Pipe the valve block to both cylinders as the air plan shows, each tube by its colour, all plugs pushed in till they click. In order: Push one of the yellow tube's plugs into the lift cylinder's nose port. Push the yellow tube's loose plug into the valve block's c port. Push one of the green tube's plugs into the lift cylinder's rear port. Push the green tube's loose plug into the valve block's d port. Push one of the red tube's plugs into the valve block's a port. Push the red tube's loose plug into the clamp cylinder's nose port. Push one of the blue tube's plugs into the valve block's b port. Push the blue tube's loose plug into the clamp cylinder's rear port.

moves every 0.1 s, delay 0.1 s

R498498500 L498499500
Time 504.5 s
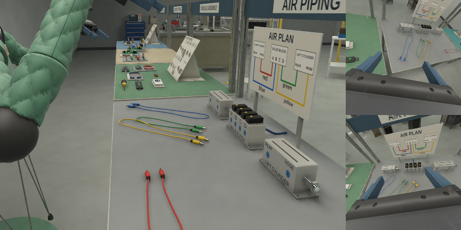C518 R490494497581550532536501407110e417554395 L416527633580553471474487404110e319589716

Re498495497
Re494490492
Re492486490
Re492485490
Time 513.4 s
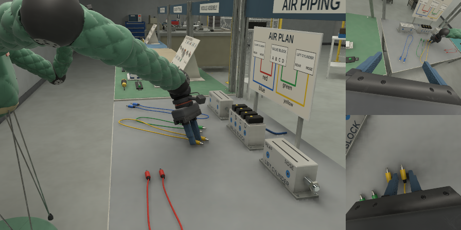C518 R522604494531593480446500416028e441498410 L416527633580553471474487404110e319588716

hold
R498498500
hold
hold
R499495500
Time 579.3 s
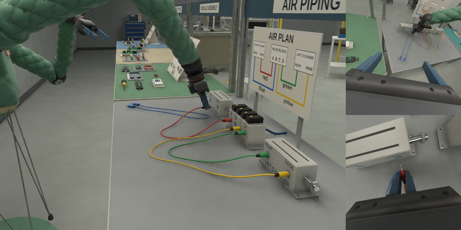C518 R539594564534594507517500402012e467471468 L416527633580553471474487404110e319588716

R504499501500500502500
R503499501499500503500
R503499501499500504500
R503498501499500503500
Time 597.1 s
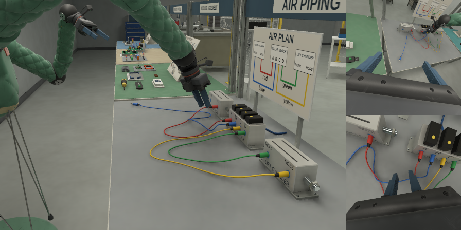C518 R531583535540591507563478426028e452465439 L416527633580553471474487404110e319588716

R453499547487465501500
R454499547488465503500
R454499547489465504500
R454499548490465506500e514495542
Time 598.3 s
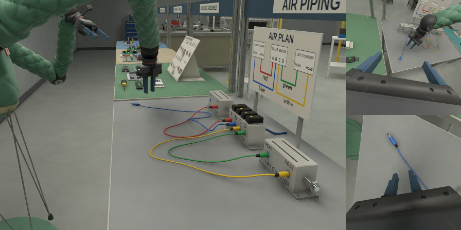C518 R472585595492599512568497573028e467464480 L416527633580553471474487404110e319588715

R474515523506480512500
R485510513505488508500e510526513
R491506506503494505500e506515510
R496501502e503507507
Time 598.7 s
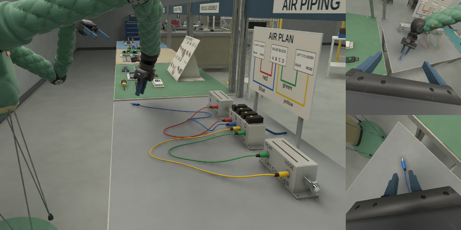C518 R461591605471595513542500591028e473476488 L416527633580553471474487404110e319588716

hold
hold
hold
hold
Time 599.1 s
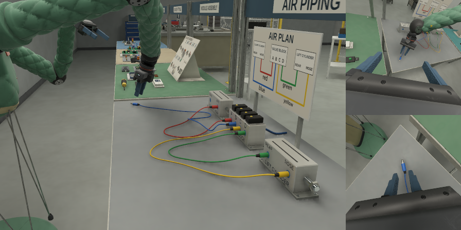C518 R460591606469594514541500591028e473476488 L416527633580553471474487404110e319588716

hold
R500500499
hold
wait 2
R498504501e502503509
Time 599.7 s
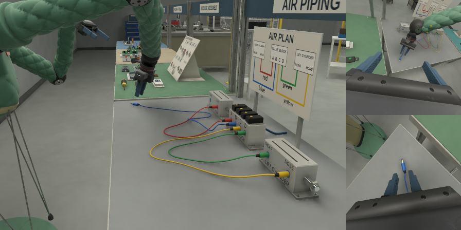C518 R461592606469594514541500591028e473476488 L416527633580553471474487404110e319588716

R496510502e503504514
R493516503e503503519
R492519503501500501500e502501524
R492520503e502502524
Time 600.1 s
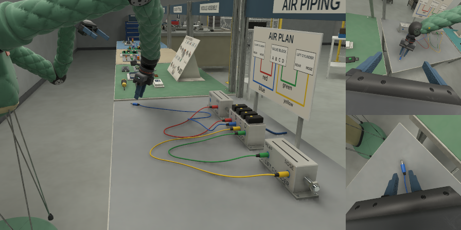C518 R459596607469594514541500591028e473476492 L416527633580553471474487404110e319588716

R494517503e502503521
R495511501e502504515
R496505499
hold
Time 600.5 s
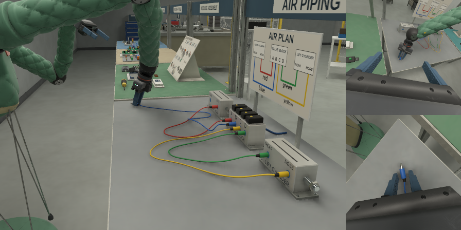C518 R457603608468594514541500591028e473475499 L416527633580553471474487404110e319588716

hold
hold
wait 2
R499499499500500500472
hold
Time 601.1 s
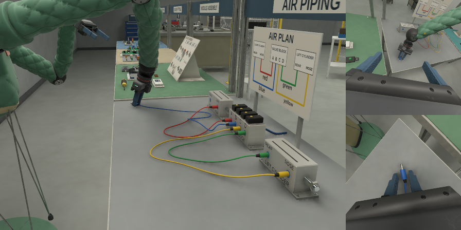C518 R456604608468594514541500591028e473474499 L416527633580553471474487404110e319588716

hold
hold
R500498500
R500493500
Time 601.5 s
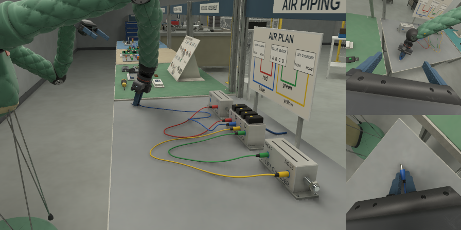C518 R456604608468594514541500591012e473475499 L416527633580553471474487404110e319588716

R500485500
R504473498500502499500
R510465496499505497500
R518465495498513493500
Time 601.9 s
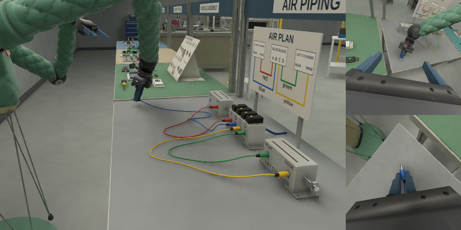C518 R458596608469594515542500591012e472471497 L416527633580553471474487404110e319588716

R526469493497521490500e486466500
R531481492496528488500e489475500
R536491491497534487500e493486500
R538497489499537487500e495491500
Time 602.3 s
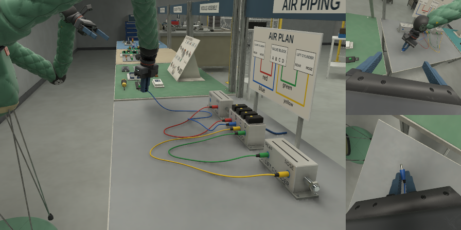C518 R470586605489598518570495571012e466457494 L416527633580553471474487404110e319588715

R537498489501537488500e498495500
R537498488503539489500e500499501
R538498487506541490500e505512491
R538498487508541492500e512529479
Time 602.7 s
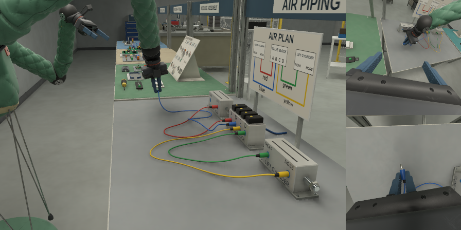C518 R486585600515597519595480523012e463453492 L416527633580553471474487404110e319588716

R539499487509541495500e512529483
R540499487510541497500e508519493
R538498488511540499500e506514499
R537498490511540500500e506513501
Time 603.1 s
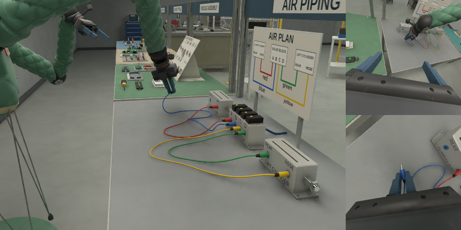C518 R503585595532593517589476462012e466461484 L416527633580553471474487404110e319588716

R537499491511539502500e507515503
R535502492511538504500e508517506
R534507493511538505500e510520510
R530512495509535505500e511522515
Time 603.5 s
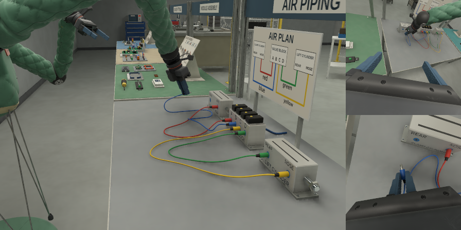C518 R519586591536592512554490416012e468465482 L416527633580553471474487404110e319588716

R524516498506528505500
R518515500504520504500
R513510501503511502500
R510504501501505500500
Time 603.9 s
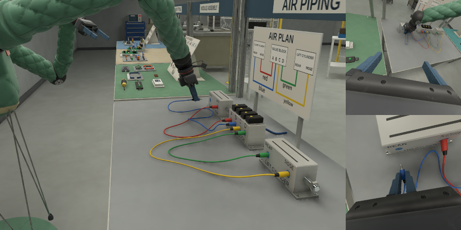C518 R530593590533594507520500402012e471472486 L416527633579553471474487404110e319588715

R507501501500502500500
R506498501
R505498501
R503498500
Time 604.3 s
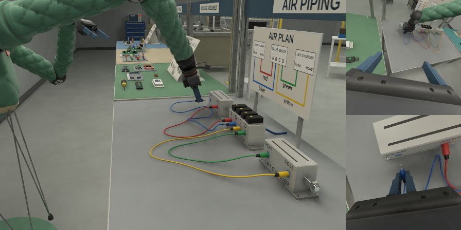C518 R533594591533594506517501401012e472474488 L416527633580553471474487404110e319588716

R502498500
hold
hold
hold
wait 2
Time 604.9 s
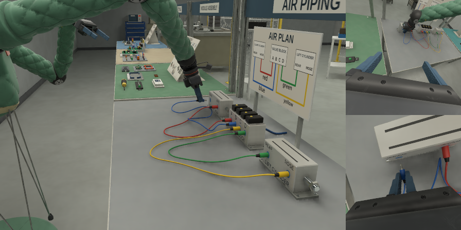C518 R534594591533594506517501401012e472474489 L416527633580553471474487404110e319588716

R498498500
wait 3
R500498500
R502498501
R503498501
R503499501
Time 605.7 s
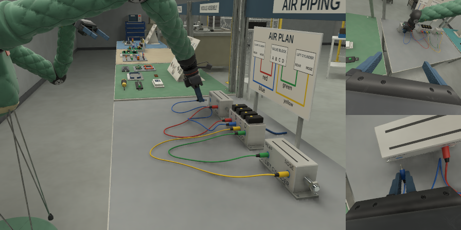C518 R535594591533594506517501401012e472474489 L416527633580553471474487404110e319588716

R503499501
R503498501500500499500
R504498501
R504498500
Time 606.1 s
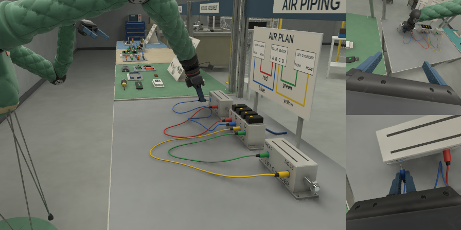C518 R537594592533594506517501401012e473475490 L416527633580553471474487404110e319588716

R504498500
R503498501
R503498501
R504498501
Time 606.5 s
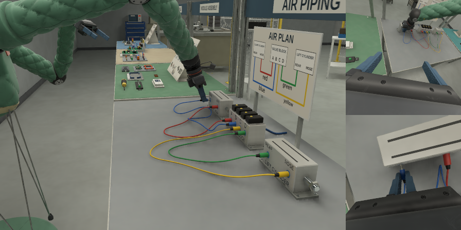C518 R539594592534594506517501401012e473475491 L416527633580553471474487404110e319588716

R504498501
R505498501
R505498501
R505498501
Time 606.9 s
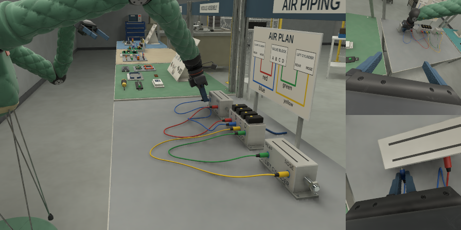C518 R540594592533594506517500401012e473476491 L416527633580553471474487404110e319588715

R506498501
R507498501e502505512
R507498502e502504512
R507498502e502505511
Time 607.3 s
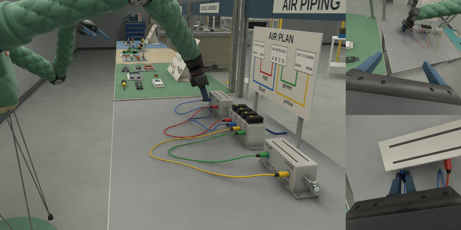C518 R541594593533594506517500401012e473476493 L416527633580553471474487404110e319588716

R507498501e502504510
R508498501
R499498500
hold
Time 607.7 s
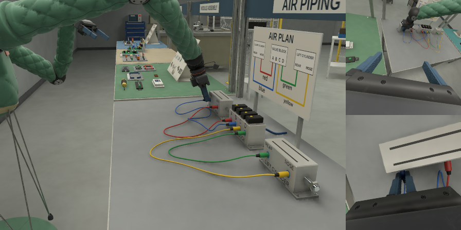C518 R542594593532595506517500401012e473475494 L416527633580553471474487404110e319588715

hold
hold
hold
R499498501500500500500
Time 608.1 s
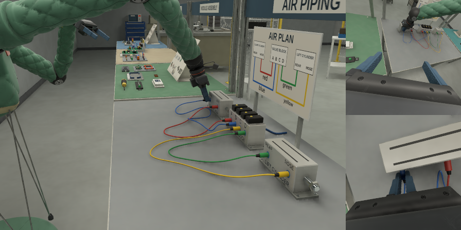C518 R542594593533594506517500401012e473474494 L416527633580553471474487404110e319588716

hold
R498498500501499499500
R497498500
hold
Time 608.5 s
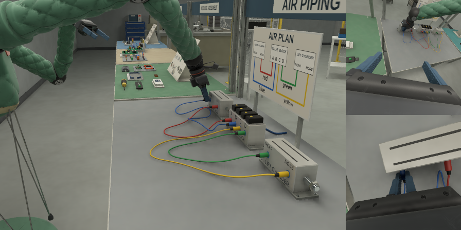C518 R542594593534594506517500401012e473474494 L416527633580553471474487404110e319588716

hold
R498498500
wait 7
R498498500500500500516
hold
hold
hold
hold
hold
hold
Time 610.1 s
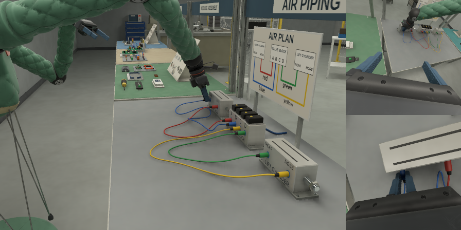C518 R542594593534594507517501402012e473474493 L416527633580553471474487404110e319588716

hold
R499496499
R499489499
R497478499
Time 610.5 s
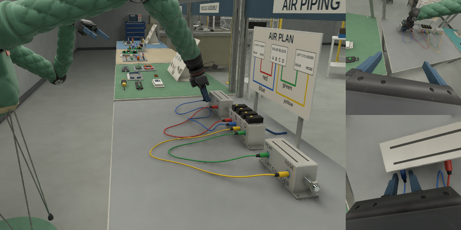C518 R542594593534594507518501402028e473474493 L416527633580553471474487404110e319588716

R491461499500500501500
R484448498501500501500e492482488
R474445496502500501500e490480481
R465455495503499501500e490483479
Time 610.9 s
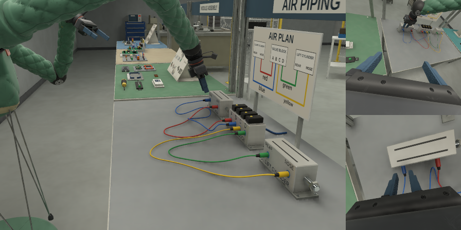C518 R539580592533594507518501402028e469466488 L416527633580553471474487404110e319588716

R460471494504499501500e491488480
R458486494504499502500e494494482
R463495494503500502500e497499487
R472498496502500502500
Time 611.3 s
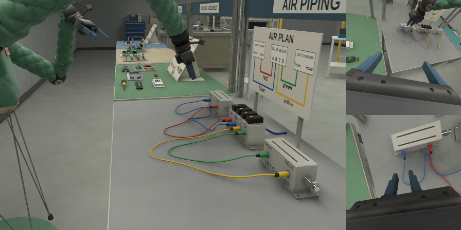C518 R523567590532594513519507402028e464459476 L416527633580553471474487404110e319588716

R482500498
R490499499501499501500
R495499500
hold
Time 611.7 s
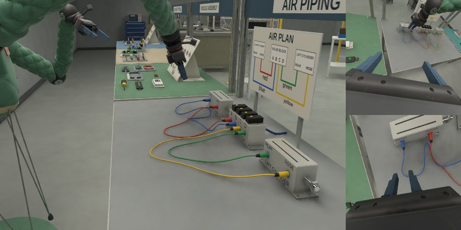C518 R515567589530594515519510402028e463458472 L416527633580553471474487404110e319588715

hold
hold
hold
hold
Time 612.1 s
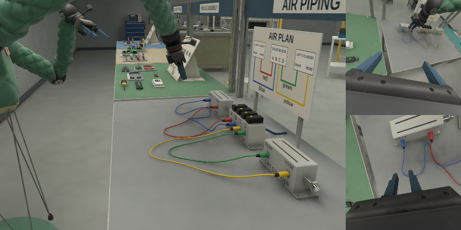C518 R515567589530594516519510402028e463458472 L416527633580553471474487404110e319588715

hold
hold
hold
hold
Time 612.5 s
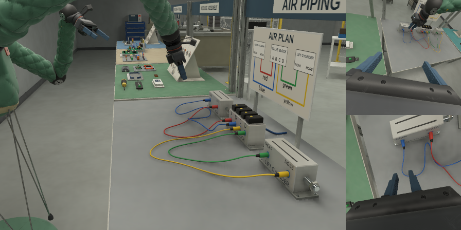C518 R515567589530594516519510402028e463458472 L416527633580553471474487404110e319588715

done
